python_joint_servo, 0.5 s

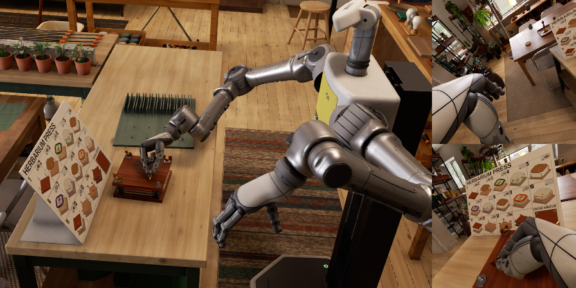R joints 48 43 -69 101 21 -27 113, 674 8 88, -1 81 -59, 100 -1 -3, 0, tips 17 43 134, 18 58 135, 7 49 68, -11 47 60. L joints 126 130 -101 99 -87 80 -172, 403 615 408, 0 -1 -100, -97 -26 0, 104, tips 9 10 133, 25 -112 135, 6 -113 135, -11 -113 131. Torso joints 726. Base. Camera 507 1358 1107, -3 -83 -55, -100 0 6
right.servo_j([0.839, 0.746, -1.198, 1.771, 0.375, -0.476, 1.965])
right.gripper.move(0.000)
right.move_thumb(0.017, 0.043, 0.134)
right.move_index(0.018, 0.058, 0.135)
right.move_middle(0.007, 0.049, 0.068)
right.move_ring(-0.011, 0.047, 0.060)
left.servo_j([2.196, 2.270, -1.769, 1.727, -1.515, 1.398, -3.007])
left.gripper.move(0.104)
left.move_thumb(0.009, 0.010, 0.133)
left.move_index(0.025, -0.112, 0.135)
left.move_middle(0.006, -0.113, 0.135)
left.move_ring(-0.011, -0.113, 0.131)
torso.move(0.726)
base.move(0.000, 0.000, 0.000)

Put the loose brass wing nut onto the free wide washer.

right.servo_j([0.879, 0.759, -1.245, 1.778, 0.367, -0.515, 1.975])
right.move_thumb(0.018, 0.054, 0.130)
right.move_index(0.019, 0.046, 0.130)
right.move_ring(-0.011, 0.046, 0.060)
